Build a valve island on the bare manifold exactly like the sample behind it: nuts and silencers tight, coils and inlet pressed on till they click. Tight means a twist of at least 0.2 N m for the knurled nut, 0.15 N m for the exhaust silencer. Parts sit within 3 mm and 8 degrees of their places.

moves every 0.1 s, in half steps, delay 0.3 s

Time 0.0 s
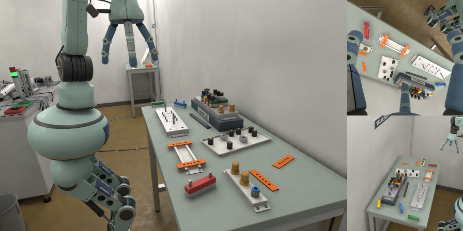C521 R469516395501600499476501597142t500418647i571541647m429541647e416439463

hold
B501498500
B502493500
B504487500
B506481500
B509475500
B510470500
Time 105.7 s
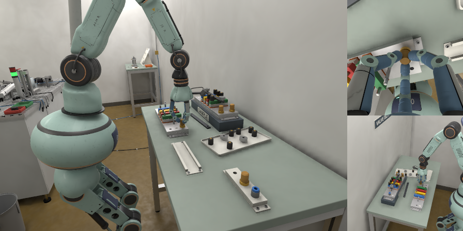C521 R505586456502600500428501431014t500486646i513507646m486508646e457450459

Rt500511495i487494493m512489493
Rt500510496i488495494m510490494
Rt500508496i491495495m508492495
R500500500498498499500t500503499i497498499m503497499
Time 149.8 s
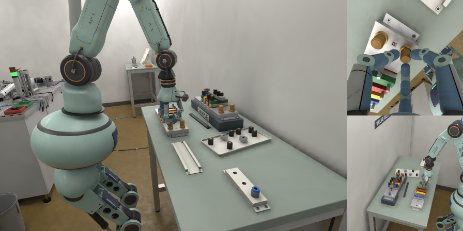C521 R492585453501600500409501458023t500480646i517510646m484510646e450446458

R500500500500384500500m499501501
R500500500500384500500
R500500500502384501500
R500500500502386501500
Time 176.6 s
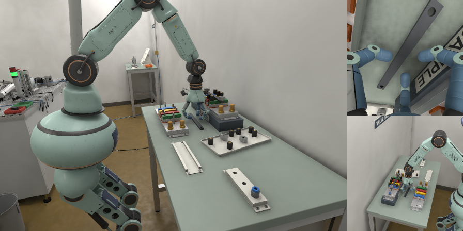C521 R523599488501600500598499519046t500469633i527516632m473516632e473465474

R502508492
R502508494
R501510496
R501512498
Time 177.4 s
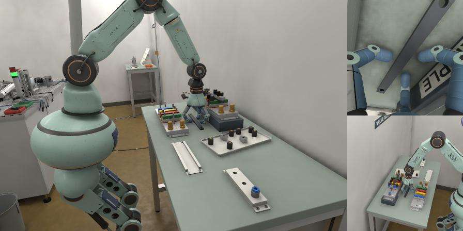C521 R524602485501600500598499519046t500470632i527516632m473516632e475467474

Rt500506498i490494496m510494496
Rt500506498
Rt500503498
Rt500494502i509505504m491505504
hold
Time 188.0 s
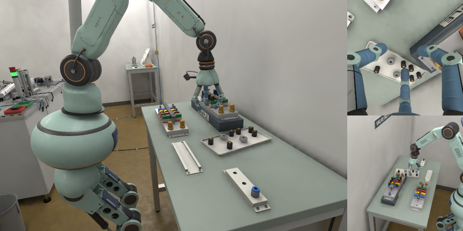C521 R536571450505600504585494552052t500461647i527516647m473516647e465456455

R564530443496488501500t500502499i498499499m502499499
R560534449498488501500t500506499i496498499m503498499
R555540453498488501500t500506499i496497498m504497498
R544546463498488499500t500501501i504502501m496502501
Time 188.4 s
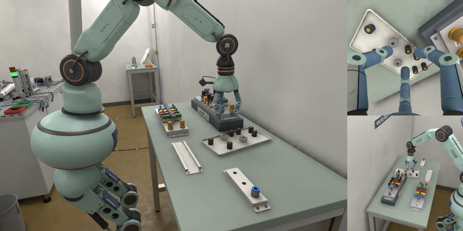C521 R550575437503600502580497560036t500469646i521512645m480512645e477468449

R531546473498490499500i505503502
R519538485498494499500
R509530492498496499500m497502501
R503520497
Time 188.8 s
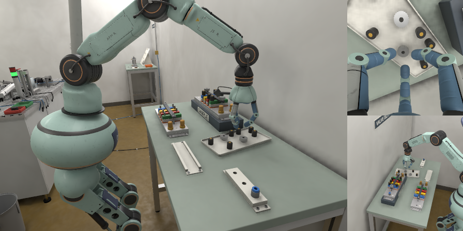C521 R561585428501600501574499567032t500473646i520511645m480511645e486481444

hold
hold
hold
R499502502500504500500
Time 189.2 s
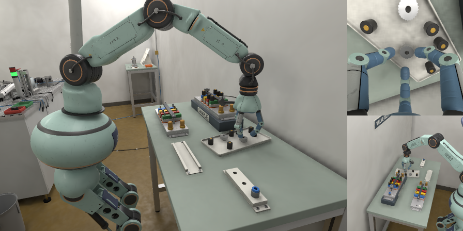C521 R562590426501600500573499569039t500472646i524514646m476514646e488485443

R498504506500512500500
R498506508500516500500
R498508506
R499510502
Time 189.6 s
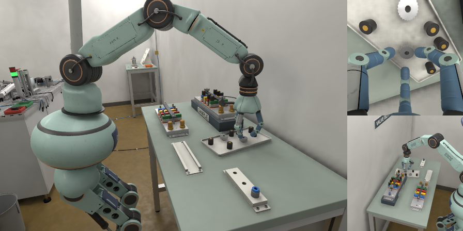C521 R562591426501600500574499567039t500472646i524514646m476514646e488485444

R501512498
R501512498
R500512500
R500512500
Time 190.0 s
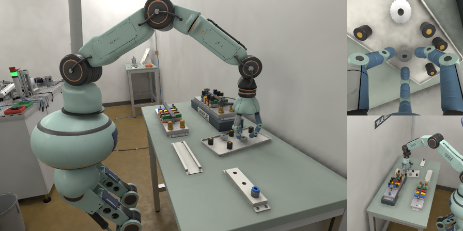C521 R562593427501600500578499563039t500472646i524514646m476514646e489485444

R500512500
hold
hold
hold
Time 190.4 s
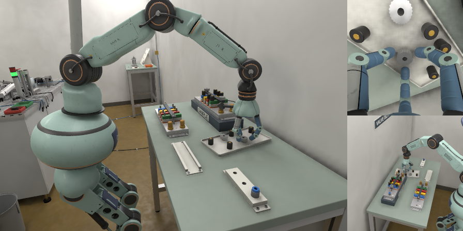C521 R562595427501600500578499563039t500472646i524514646m476514646e489487444

Rt500504500i496498500m504498500
hold
Rt500504500i496498500m504498500
Rt500504500i496497500m504498500
Rt500504500i496498500m504498500
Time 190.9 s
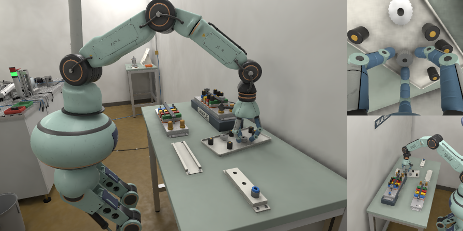C521 R562596427501600500578499563036t500474646i522513647m477513646e489487444

Rt500504500i496497500m504498500
Rt500505500i496498500m504497500
Rt500503499i495497498m504497498
Rt500508496i489494494m510494494
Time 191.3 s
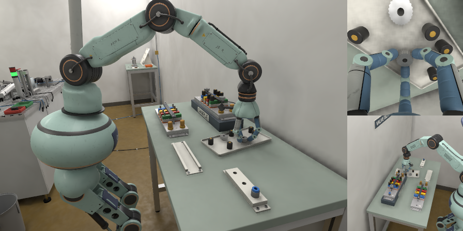C521 R562596427501600500578499563026t500479647i518510647m482511647e489487444

R500502500t500512493i484491490m516491490
Rt500513494i484491491m516491491
Ri485491492
Rt500512495
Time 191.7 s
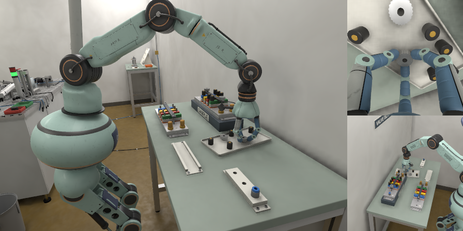C521 R562596427501600500578499563023t500480646i516509646m483510646e489487444

Rm515492492
hold
R500496500
R500488500
R498474501500492500500
R488452505500472500500
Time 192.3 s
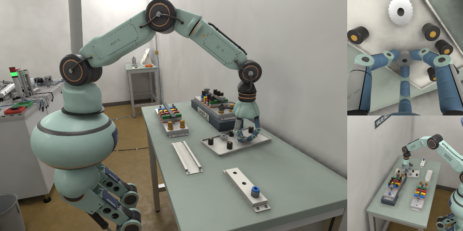C521 R562596427501600500578499563023t500480646i516509646m483509646e489487444

R473434515500448500500
R450424529500430500500
R430428542500420500500
R412440552500414500500
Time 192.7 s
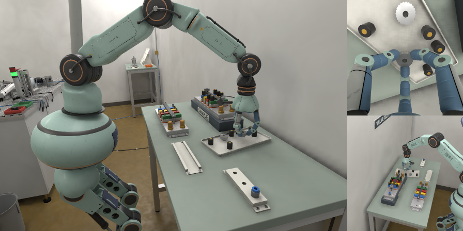C521 R559586429501600500563499578023t500480646i516509646m483509646e485479445

R405454556499412502500
R401464557499412502500
R398472558499414502500
R398480560499416502500
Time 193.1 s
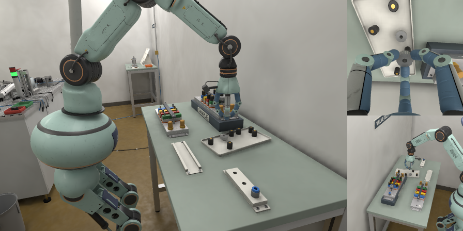C521 R542573439502600500506500600023t500480646i516509646m483509646e470460451

R397486562499414502500
R398494560501414502500
R398502558501414504500
R405512556499418502500
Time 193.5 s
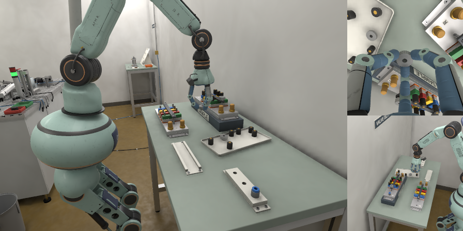C521 R520568452502600500444502583023t500480646i516509646m483509646e453448458

R418524547499428502500
R443532532501444502500
R470532518501462502500
R490522507
